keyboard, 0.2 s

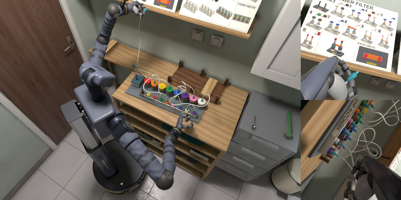R 256 1186 675, 97 4 25, -25 -5 97, 11, tips 17 29 107, 18 65 108, 6 44 74, -10 41 66, -22 40 59. L -50 704 1195, 82 57 3, -10 19 -98, 2, tips 19 -34 106, 18 -57 107, 7 -45 63, -10 -43 56, -22 -42 51. Base. Camera 2204, -2 81 58, 100 3 0

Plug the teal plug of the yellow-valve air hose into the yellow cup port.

L> d1 r25 w1 e1 x2
